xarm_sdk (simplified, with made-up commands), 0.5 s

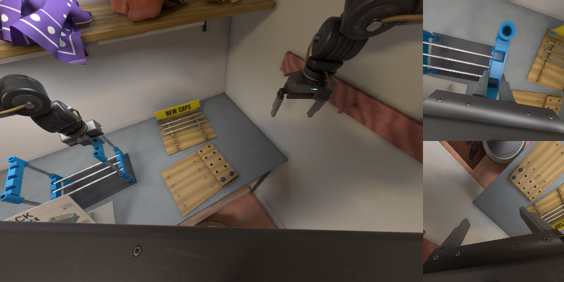R 495 -255 440, 0 0 -100, 0 100 0, 110. L 476 492 269, 22 14 -97, 53 -85 0, 21. Base. Head 1 54. Camera 143 1 774, 57 1 -82, 2 -100 0
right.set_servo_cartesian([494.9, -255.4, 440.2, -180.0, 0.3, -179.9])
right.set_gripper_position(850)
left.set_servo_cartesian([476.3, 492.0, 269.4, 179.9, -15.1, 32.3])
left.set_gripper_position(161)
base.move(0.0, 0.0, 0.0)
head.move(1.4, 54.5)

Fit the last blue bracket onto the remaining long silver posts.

right.set_servo_cartesian([495.1, -254.3, 440.3, -180.0, 0.3, -179.9])
left.set_servo_cartesian([475.7, 492.2, 261.4, 179.9, -14.8, 32.3])
left.set_gripper_position(2)
base.move(-0.1, 0.0, 0.0)
